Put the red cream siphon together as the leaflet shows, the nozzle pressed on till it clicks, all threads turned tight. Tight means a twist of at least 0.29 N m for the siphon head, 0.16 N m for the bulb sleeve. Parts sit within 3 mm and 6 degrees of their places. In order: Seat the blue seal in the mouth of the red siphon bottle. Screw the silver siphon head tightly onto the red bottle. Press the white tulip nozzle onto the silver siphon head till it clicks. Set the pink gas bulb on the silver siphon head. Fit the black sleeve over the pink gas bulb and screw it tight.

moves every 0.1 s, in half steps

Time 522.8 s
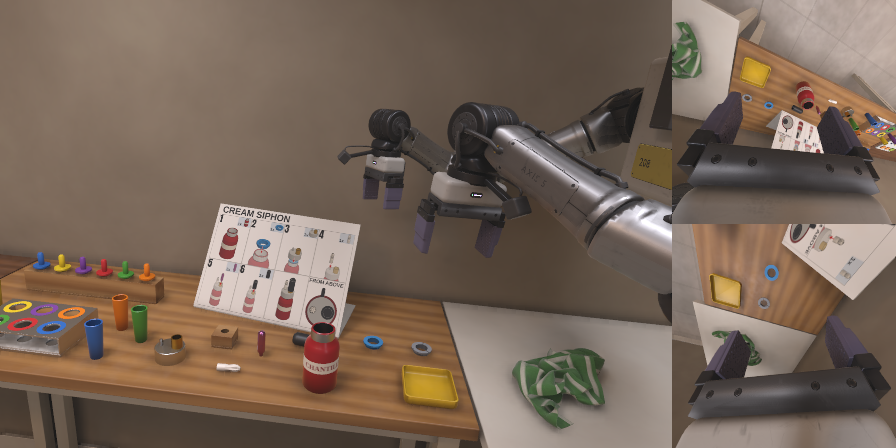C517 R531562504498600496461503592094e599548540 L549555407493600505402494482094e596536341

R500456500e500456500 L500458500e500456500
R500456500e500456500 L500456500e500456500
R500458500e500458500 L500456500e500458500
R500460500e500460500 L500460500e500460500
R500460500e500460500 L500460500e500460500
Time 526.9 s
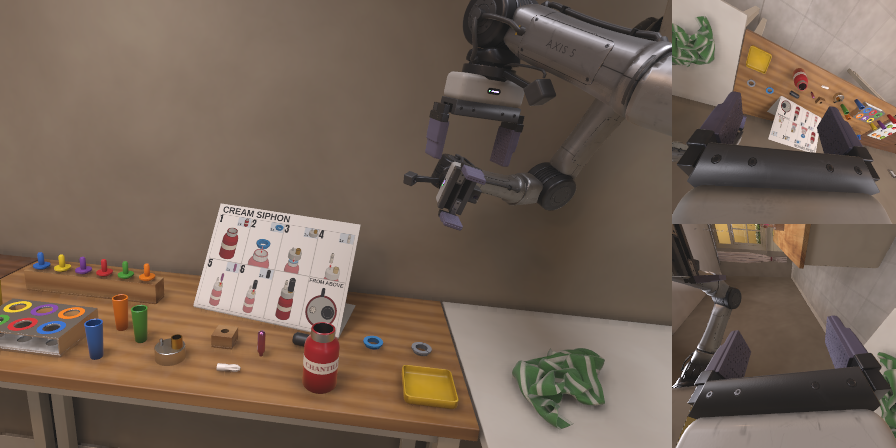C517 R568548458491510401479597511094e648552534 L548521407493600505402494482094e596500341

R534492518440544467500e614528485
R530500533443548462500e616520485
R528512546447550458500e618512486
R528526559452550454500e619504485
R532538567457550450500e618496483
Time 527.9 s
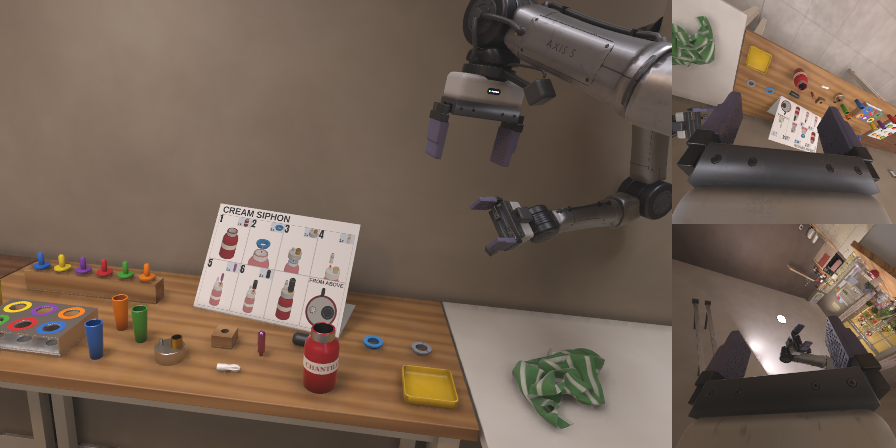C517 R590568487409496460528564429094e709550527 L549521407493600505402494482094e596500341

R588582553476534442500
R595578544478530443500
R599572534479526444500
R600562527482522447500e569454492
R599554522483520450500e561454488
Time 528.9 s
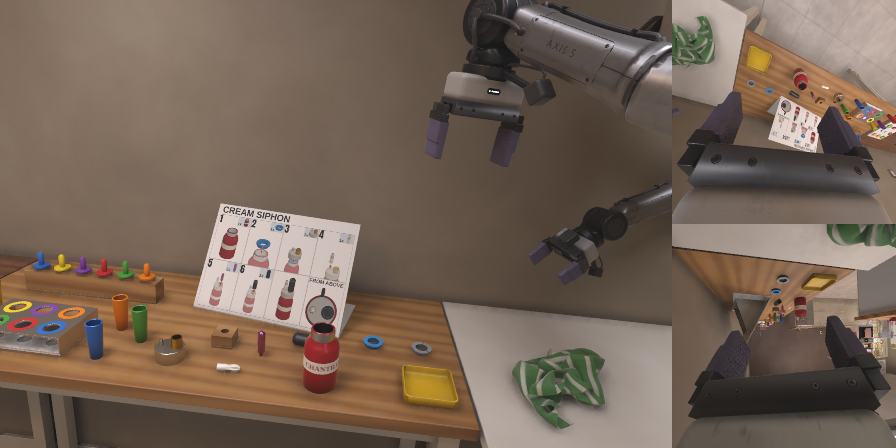C517 R639597501428567484528507404094e743527523 L549521407493600505402494482094e596500341

R546512499493506480500
R534508498495504486500e514484491
R521504498496502492500e512490491
R510502500e504496498
hold
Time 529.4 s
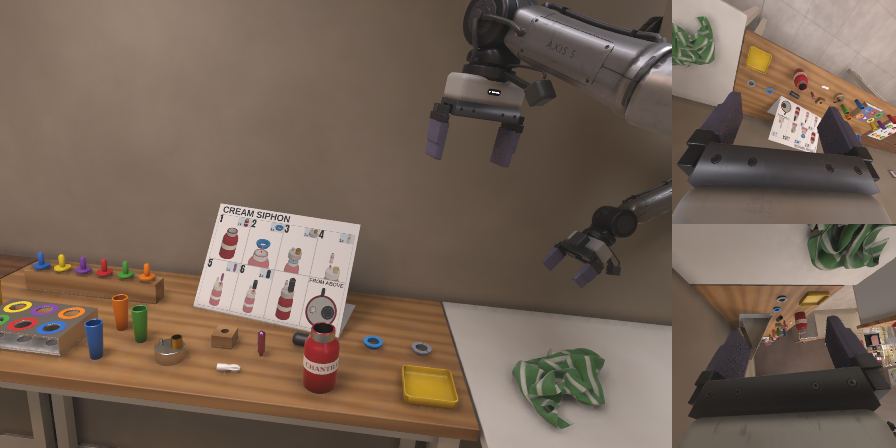C517 R648599501435574483526500403094e747524522 L549521407493600505402494482094e596500341

hold
hold
hold
B502500499
B507500495
B513500490
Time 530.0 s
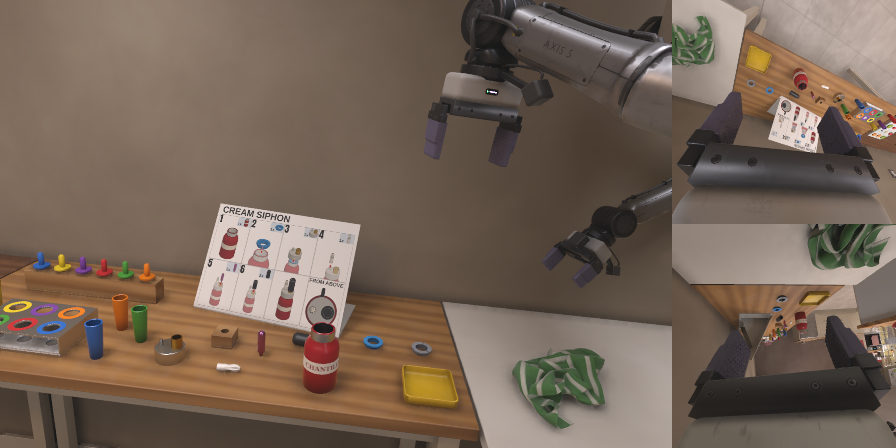C517 R647599501435574483525500403094e746524522 L547521408493600505402494482094e594500341

B520500486
B526500482
B532501477
B538502473
B544502469
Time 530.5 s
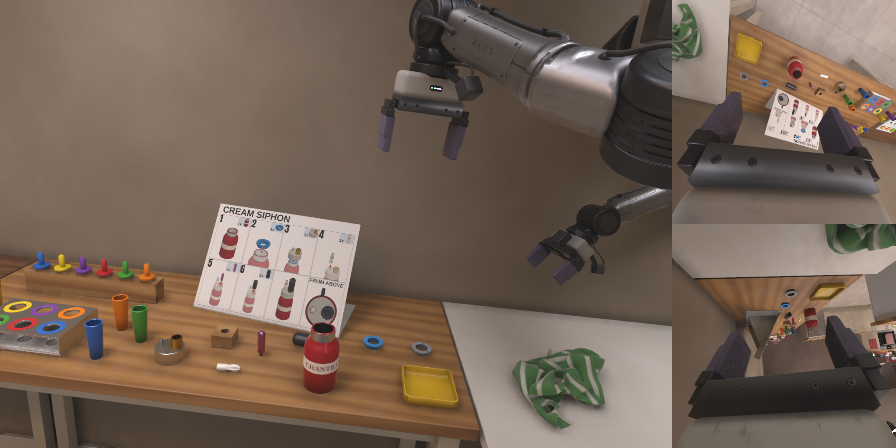C517 R636599504434574488518500402094e736524518 L530521419493600506401494490094e571500349

B549504466
B553506463
B558507460
B562510457
B565513455
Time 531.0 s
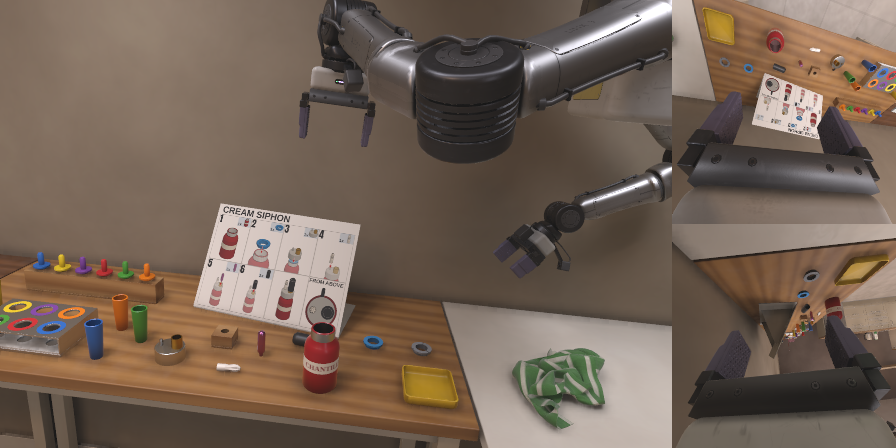C517 R614599511433574497504500400094e715524510 L496521441494600507400494504094e528500366

B567515453
B568518452
B569521451
B569523451
B568526451
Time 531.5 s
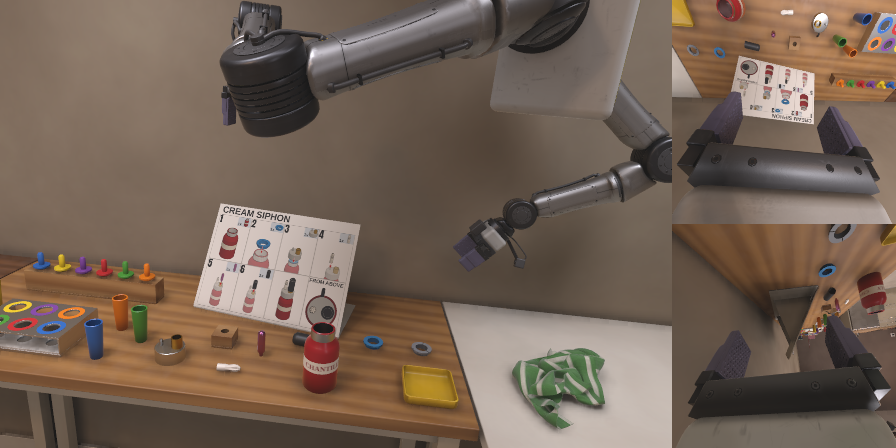C517 R586599517433574509486500401094e685524498 L458521470495600508403494522094e475500390

B566529452
B564530452
B562531453
B558533455
B553533458
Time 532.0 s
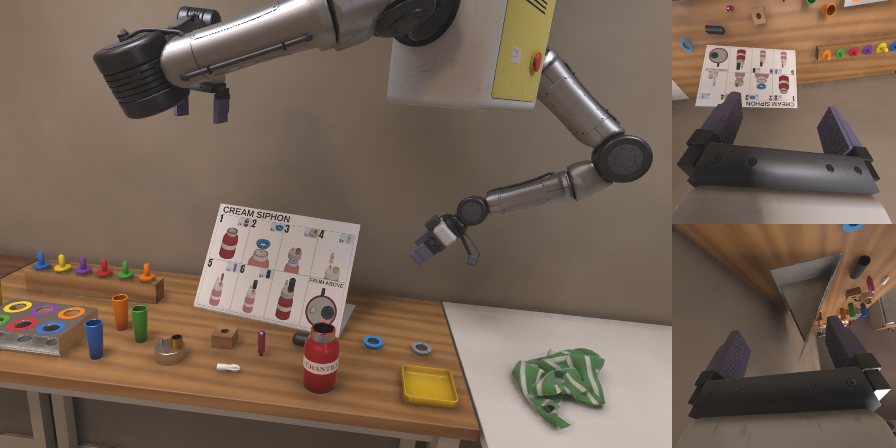C517 R558599521436574521469500405094e653524484 L424521497497600508408494539094e427500416

B549532460
B544531462
B539529465
B534527470
B529524474
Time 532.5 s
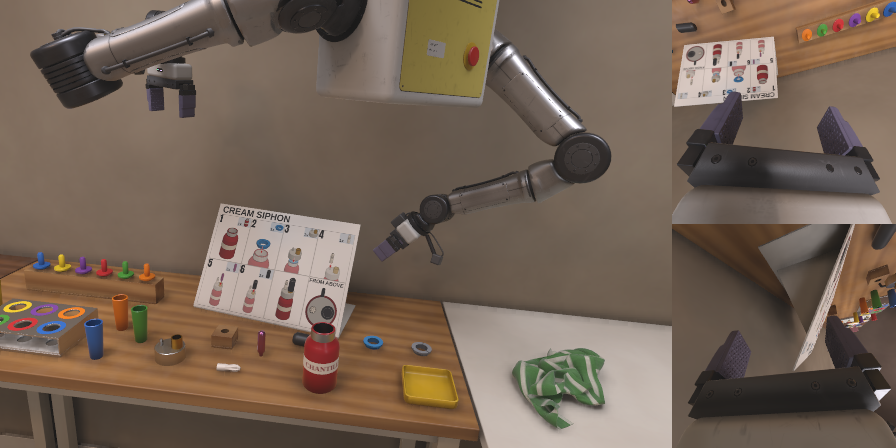C517 R538599523440574530456500410094e627524474 L402521518498600509414494551094e394500437

B524521477
B519518481
B514514486
B510509490
B505504494
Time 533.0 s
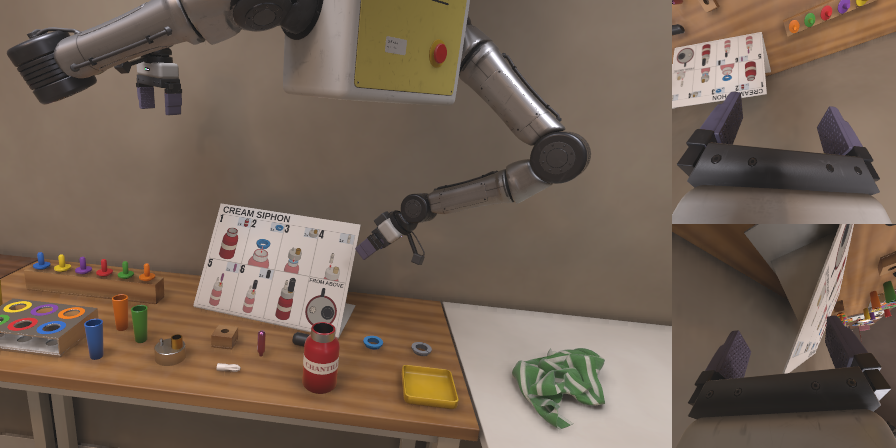C517 R529599523442574533450500413094e614524468 L392521527499600509418494556094e379500447

hold
hold
hold
hold
hold
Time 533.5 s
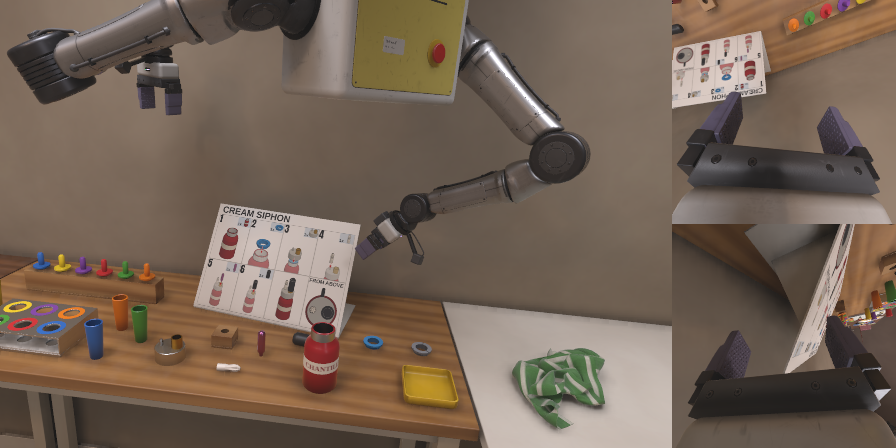C517 R529599523442574534450500414094e614524468 L392521527499600509418494557094e379500447

R502508484493502500500
R504516468480506500476
R506528455462512497500
R508536453448516496500
R506544452436522492500
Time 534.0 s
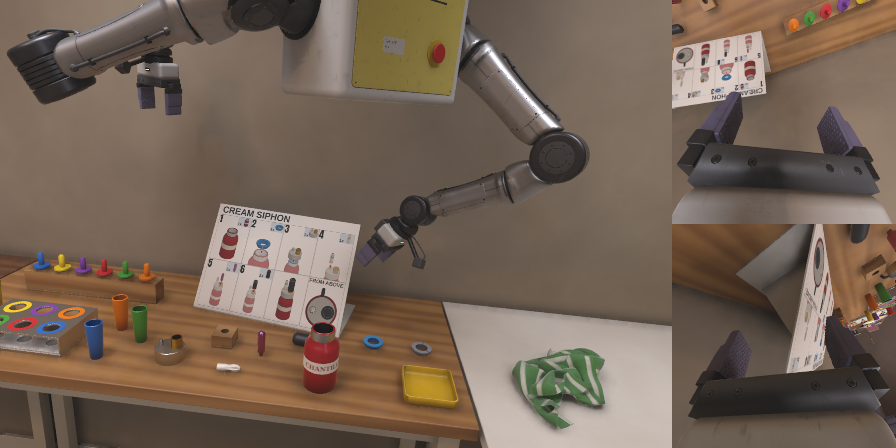C517 R530605515445582518443479421088e614524469 L392521527499600509418494557094e379500447

R508548456431526486500
R507548460430528480500
R508546463432530474500
R508546466434530468500
R507546468436530465500
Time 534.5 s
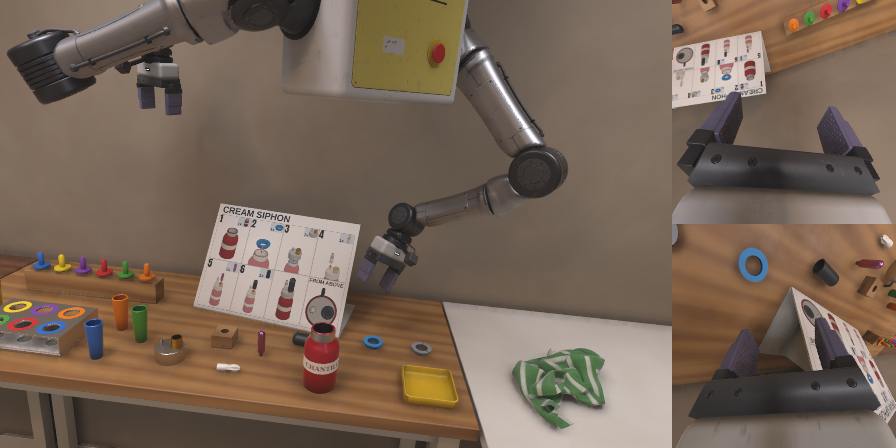C517 R532618504462589475419455462070e606534474 L392521527499600509418494557094e379500447

R507546470440528460500
R508546469442526457500
R507544470449524454500
R506542475457520458500
R505538476468514463500
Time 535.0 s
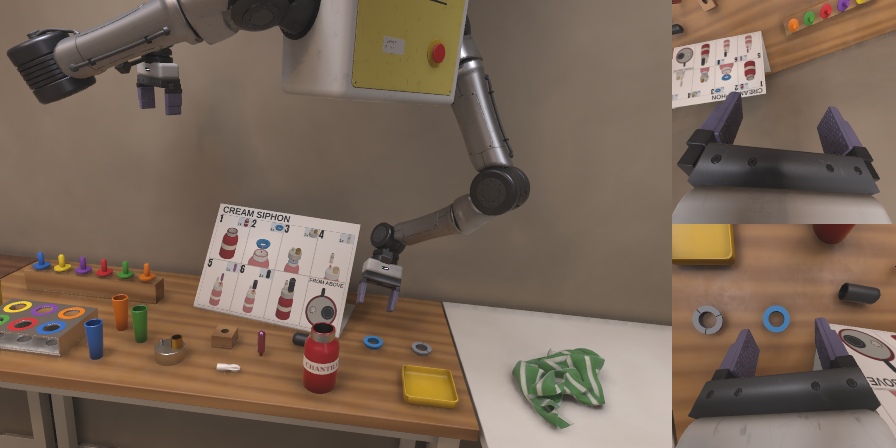C517 R534630496485578439402482502070e590546480 L392521527498600509418494557094e379500447

R503534480476510469500
R502528484484506481500
R501522488491504488500
hold
hold
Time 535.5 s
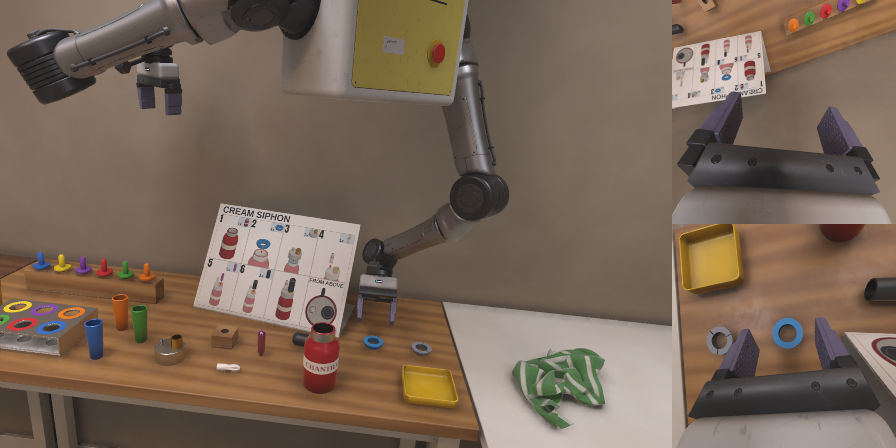C517 R535637492494570429400500509070e582550483 L392521527499600509418494557094e379500447

hold
hold
R501510496500500500492
R499520492
R497528488
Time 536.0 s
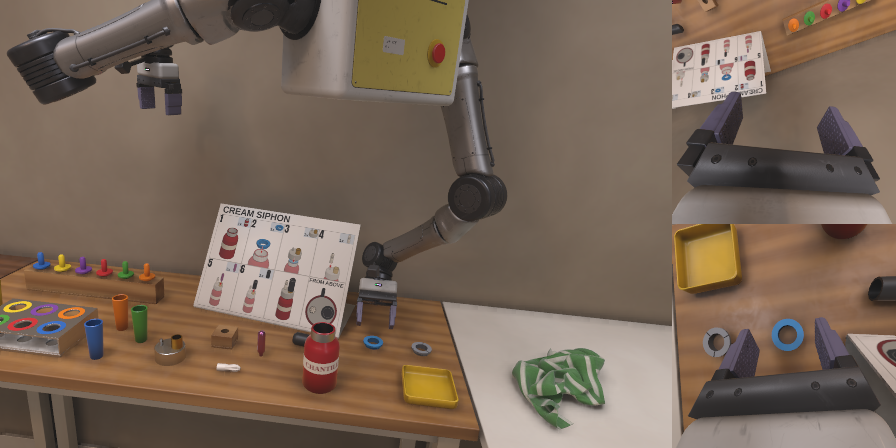C517 R534639491494571429400500509070e582550484 L392521527499600509418494557094e379500447

R498532486
R499532484
R498530486502498501500
R498522489
R499514492
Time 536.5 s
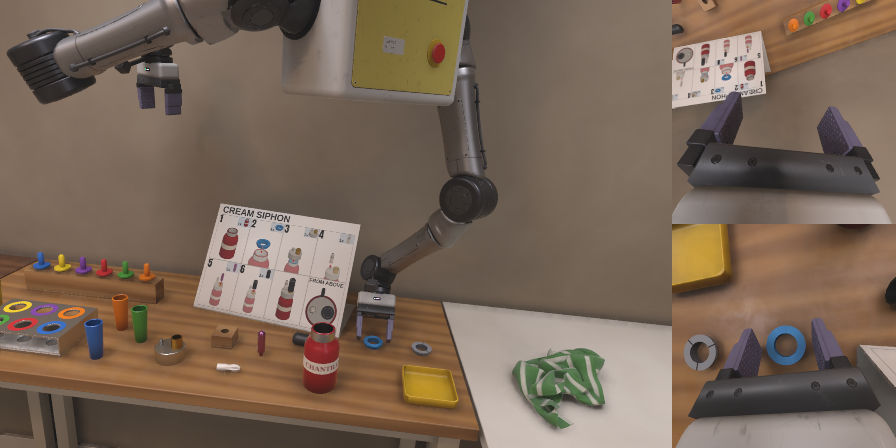C517 R534647487494571430400500508062e578552485 L392521527499600509418494557094e379500447

R501508496
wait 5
R500500500500500500467
hold
hold
hold
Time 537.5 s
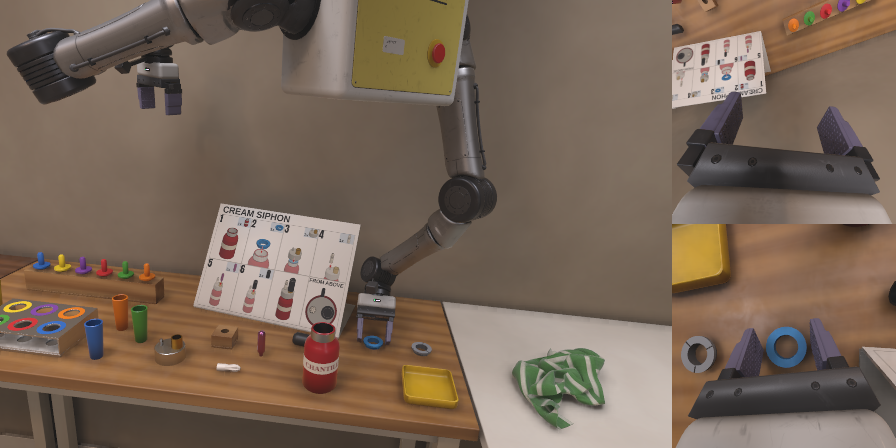C517 R534648487494571430400500508055e577552485 L392521527499600509418494557094e379500447

hold
hold
hold
hold
R501492498 L503506492
